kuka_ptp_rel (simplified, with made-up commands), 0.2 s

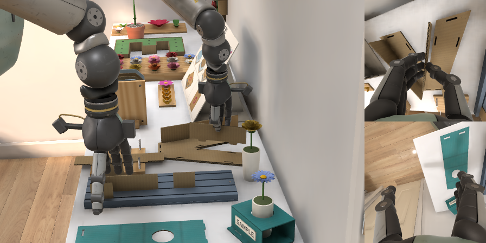R joints -36 135 21 115 -53 22 54, 475 -361 225, 0 0 -100, 0 100 0, 126, tips 0 -75 145, 23 74 147, 0 74 147, -23 74 147. L joints 99 23 -128 73 -66 11 -137, 623 266 86, 1 15 -99, -12 -98 -15, 0, tips 0 8 144, 23 -7 146, 0 -7 146, -23 -7 146. Torso joints 754. Camera 776 -1331 771, -15 91 -39, 99 15 -3

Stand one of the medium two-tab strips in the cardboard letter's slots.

L: PTP_REL {A1 -0.88, A2 -0.22, A3 -0.19, A4 -0.56, A5 0.67, A6 -0.34, A7 -0.03}
